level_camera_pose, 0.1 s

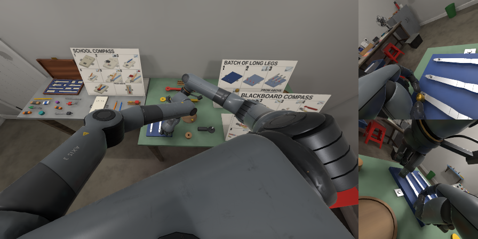R -22 675 434, -13 99 -8, -85 -15 -51, 0, tips 35 77 94, 30 110 120, 6 40 65, -13 37 60. L -65 672 289, 0 100 0, 59 0 80, 8, tips 17 -29 108, 25 -63 108, 6 -44 75, -13 -40 66. Base. Head -24 61. Camera 695, 0 88 48, 100 0 0
R494669359487599492415485449000t500500500i500500500m500500500r500500500 L484668322500600500559500580008t500500500i500500500m500500500r500500500 B500500500 E500500

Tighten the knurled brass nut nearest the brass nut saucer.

R495670359488599493415486449000i500496501 L484668322500600500559500581001t500495500i499504501m500499499
